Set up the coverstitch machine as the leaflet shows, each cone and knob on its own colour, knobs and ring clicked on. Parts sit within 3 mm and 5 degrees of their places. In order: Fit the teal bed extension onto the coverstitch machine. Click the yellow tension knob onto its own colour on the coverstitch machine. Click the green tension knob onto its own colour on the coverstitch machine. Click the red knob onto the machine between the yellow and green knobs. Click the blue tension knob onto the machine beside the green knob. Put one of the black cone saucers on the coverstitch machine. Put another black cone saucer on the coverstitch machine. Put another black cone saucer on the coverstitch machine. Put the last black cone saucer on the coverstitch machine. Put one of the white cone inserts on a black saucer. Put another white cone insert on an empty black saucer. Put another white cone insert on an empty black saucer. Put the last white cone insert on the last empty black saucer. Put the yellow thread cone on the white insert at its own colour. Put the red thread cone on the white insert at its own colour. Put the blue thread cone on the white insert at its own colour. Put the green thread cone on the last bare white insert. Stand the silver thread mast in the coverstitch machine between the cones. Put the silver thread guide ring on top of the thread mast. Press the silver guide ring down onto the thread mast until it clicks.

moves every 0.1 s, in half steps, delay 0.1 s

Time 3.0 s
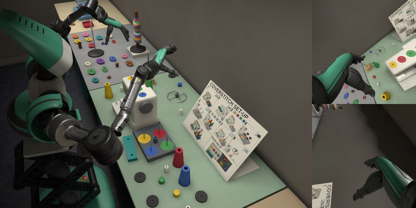C539 R527643496581548533497447585096t515488623i521606624m504606625r487607622l472604602e465644380 L452646566501600500408501462096t515512623i521394624m504394625r487393622l472396602e367642597

R532552406512560578500e488486493
R511552412511556574500e489492491
R493548421507552569500e491492492
R481542429505546562500e491492492
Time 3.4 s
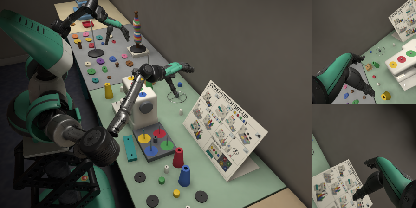C539 R532655477553584510557455569096t515488623i521606624m504606625r487607622l472604602e462643377 L452646566501600500408501462096t515512623i521394624m504394625r487393622l472396602e367642597

R472536437503540555500e491490495
R467530446500534550500
R466524456498528543500
R470518464499522536500
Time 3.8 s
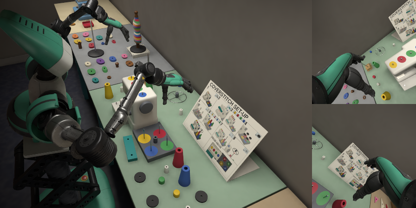C539 R525663464520598502585482549096t515488623i521606624m504606625r487607622l472604602e460642376 L452646566501600500408501462096t515512623i521394624m504394625r487393622l472396602e367643597

R472512471500518528500
R477508478498512521500
R485504487498508514500
R492502494
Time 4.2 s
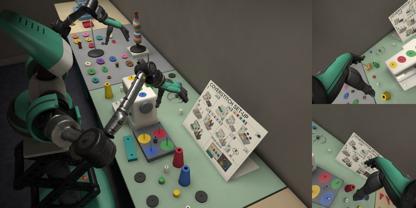C539 R519666459502600500592498539096t515488623i521606624m504606625r487607622l472604602e460642375 L452646566501600500408501462096t515512623i521394624m504394625r487393622l472396602e367642597

hold
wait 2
R500498500 L500498500
R500496500
Re500504503 L498496499e507508501
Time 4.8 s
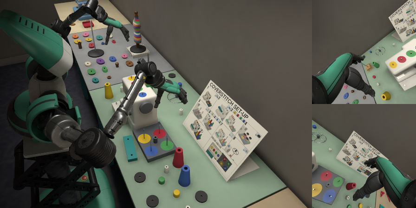C539 R518666458500600500592500538096t515488623i521606624m504606625r487607622l472604602e460642375 L452646566501600500408501462096t515512623i521394624m504394625r487393622l472396602e367642597

Re505512504 Le513516500
Re508524506 Le518522500
R500494500e509526508 L502496501e520522501
Re511532509 Le524526499
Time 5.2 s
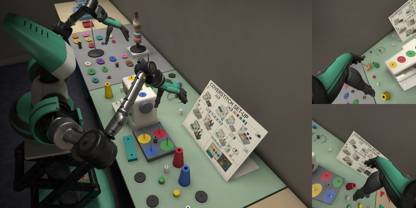C539 R518666458500600500592500538096t515488623i521606624m504606625r487607622l472604602e460644375 L452646566501600500408501462096t515512623i521394624m504394625r487393622l472396602e369645597

Re512532510 L498494499e527526499
Re515538513 Le530530499
Re517538514 Le533530499
Re517538514 Le533532499
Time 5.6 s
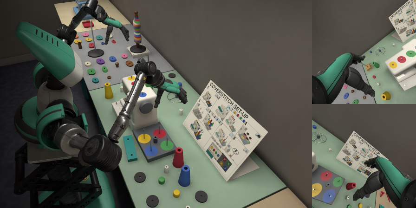C539 R518665458500600500592500538096t515488623i521606624m504606625r487607622l472604602e463651377 L452646566501600500408501462096t515512623i521394624m504394625r487393622l472396602e374650597

Re517536514 L500498500e532530496
R497498500e516534516 Le529528496
R497500500e516532516 Le529526496
R500500500e514528514 L498498499e527522496
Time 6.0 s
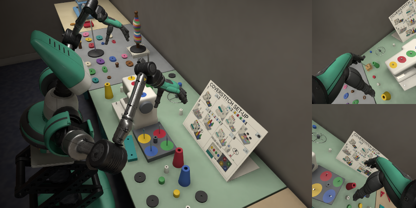C539 R518665458500600500592500538096t515488623i521606624m504606625r487607622l472604602e466659380 L452646566501600500408501462096t515512623i521394624m504394625r487393622l472396602e381657596

R500500500e512524513 L500500500e522518495
Re511520512 L500502500e518516497
R500502500 Le513512497
hold
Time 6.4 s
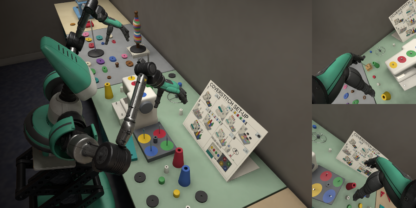C539 R518666458500600500592500538096t515488623i521606624m504606625r487607622l472604602e469664383 L452646566501600500408501462096t515512623i521394624m504394625r487393622l472396602e386661595

hold
hold
hold
R500502500
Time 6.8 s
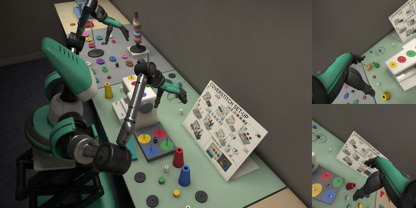C539 R518666458500600500592500538096t515488623i521606624m504606625r487607622l472604602e469665383 L452646566501600500408501462096t515512623i521394624m504394625r487393622l472396602e386661595

hold
hold
Lr500502500
Li501500500m501500500r500520501l501508504
Li502500500r501552487l503537506
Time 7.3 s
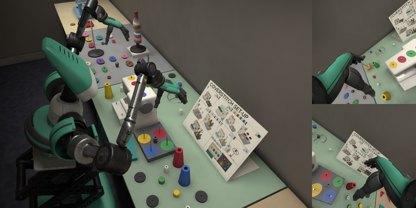C539 R518666458500600500592500538096t515488623i521606624m504606625r487607622l472604602e469665383 L452646566501600500408501462096t515512623i521394624m504394625r488395622l472396602e386661595

Lm502500500r502563458l507561486
Li502500500r502543447l506555457
Lr502516459l505528453
Lr501502485l501504471
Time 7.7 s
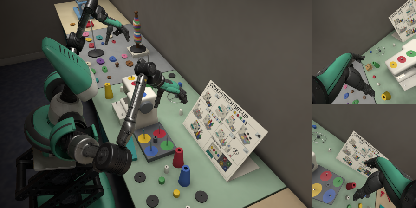C539 R518666458500600500592500538096t515488623i521606624m504606625r487607622l472604602e469665383 L452646566501600500408501462096t515512623i523395624m506394625r489460577l480461578e386661595

Lr500500498l500499491
R502500501 Lr500500498l500499497
R512504505 Lr500500498l500500498
R525510511e517508514 Lr500500498
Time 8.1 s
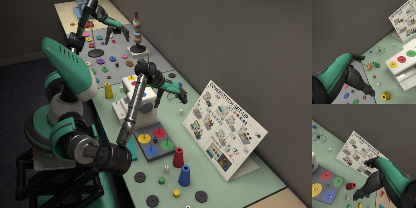C539 R519666459500600500592500538096t515488623i521606624m504606625r487607622l472604602e469665383 L452646566501600500408501462096t515512623i524395624m506394625r490460568l479461560e386661595

R532514514e521510518 Lr500500498
R534516513499502502500
R529512512
R524510509 L498500499
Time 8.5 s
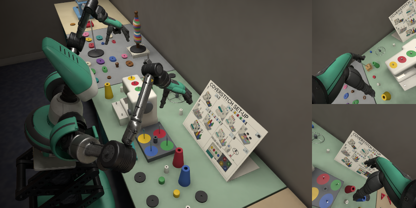C539 R525669461499600500593501538096t515488623i521606624m504606625r487607622l472604602e472666386 L452646566501600500408501462096t515512623i524395624m506394625r490460566l479461559e386661595

R515506504
hold
hold
hold
